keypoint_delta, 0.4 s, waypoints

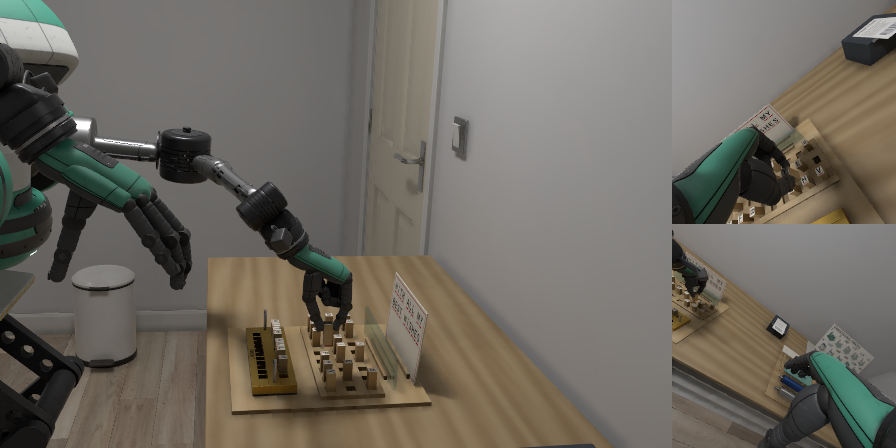R -206 240 682, 0 100 0, 99 0 11, 96, tips 15 -12 123, 21 106 124, 4 106 125, -13 107 122, -28 104 102. L 6 461 1095, 2 100 -1, -98 2 -19, 1, tips 15 -35 124, 16 -59 125, 7 -44 66, -9 -40 58, -21 -40 53. Base. Camera 579, 1 26 97, 100 -4 0

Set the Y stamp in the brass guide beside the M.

R500500500 L435524488503499504494500503t501489497i501510497m500499496r499497498l500499498 B500500500
